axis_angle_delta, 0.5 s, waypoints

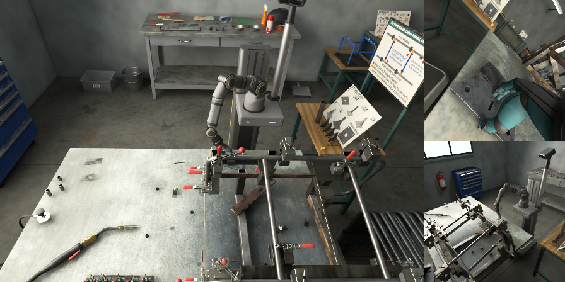R 337 -188 12, 1 0 -100, 35 94 1, 51, tips 12 9 104, 17 72 105, 4 74 105. Base. Camera 1550 -329 1198, -76 3 -66, 1 100 3

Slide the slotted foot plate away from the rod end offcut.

position: -2.8 -7.1 -0.2; rotation: -0.02 0.01 -1.00 17.4; gripper: 3.7; thumb: 0.3 2.2 -0.3; index: 0.0 -2.0 -0.2; middle: -0.1 -1.3 -0.2
base: 0.0 0.0 0.0
